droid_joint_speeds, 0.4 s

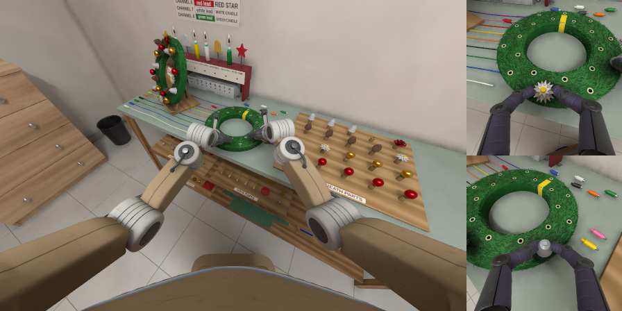R joints 35 -8 -20 75 9 -65 93, 622 -111 59, 69 13 -71, 18 -98 0, 15, tips 0 -15 145, 0 17 146. L joints 36 -9 -29 73 8 -64 100, 605 55 54, 69 -17 -71, -24 -97 0, 28, tips 0 21 145, 0 -23 146. Torso joints 476. Base. Head 0 50. Camera 101 0 541, 64 0 -77, 0 -100 0

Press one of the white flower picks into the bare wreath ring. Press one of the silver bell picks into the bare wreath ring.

[-0.01, -0.01, 0.03, -0.14, -0.02, 0.13, 0.00, 0.99, 0.000, 0.000, 0.000, 0.000, 0.000, 0.000, -0.01, -0.01, 0.02, -0.13, -0.01, 0.13, 0.00, 0.90, 0.000, 0.000, 0.000, 0.000, 0.002, -0.003, -0.001, 0.000, 0.000, 0.000, 0.00, 0.00]
